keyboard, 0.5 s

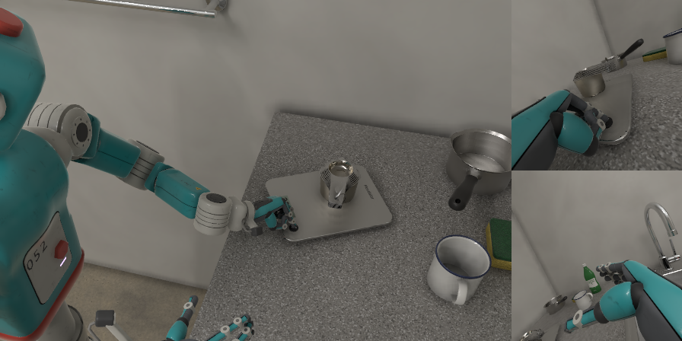R -44 519 309, 53 3 85, 83 -24 -51, 63, tips 10 -8 81, 14 69 82, 3 70 83, -8 70 80, -19 69 68. L 68 724 615, 65 75 -12, -56 38 -74, 0, tips 14 -29 54, 11 -32 82, 4 -29 49, -7 -26 44, -15 -26 39. Camera 752, 0 69 73, 100 0 0

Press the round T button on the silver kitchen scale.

R> a1 L> f4
